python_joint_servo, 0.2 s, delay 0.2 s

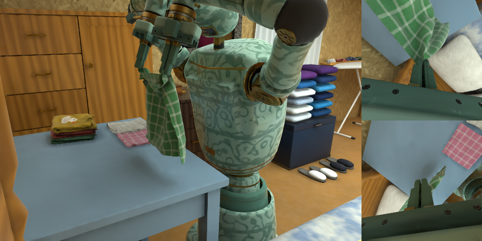R joints 158 15 -97 103 153 -104 164, 434 -11 1124, 35 -1 -94, -69 -68 -25, 2. L joints 149 44 -87 118 156 -123 -25, 438 175 1126, 35 1 -94, -56 80 -20, 3. Torso joints 191. Base. Camera 748 785 1204, -48 -83 -30, -86 50 -1
right.servo_j([2.750, 0.259, -1.690, 1.791, 2.664, -1.816, 2.869])
right.gripper.move(0.002)
left.servo_j([2.597, 0.776, -1.521, 2.051, 2.720, -2.149, -0.441])
left.gripper.move(0.003)
torso.move(0.191)
base.move(0.000, 0.000, 0.000)

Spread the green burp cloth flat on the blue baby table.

right.servo_j([2.746, 0.261, -1.685, 1.794, 2.678, -1.823, 2.853])
right.gripper.move(0.000)
left.servo_j([2.612, 0.780, -1.536, 2.059, 2.728, -2.137, -0.394])
left.gripper.move(0.004)
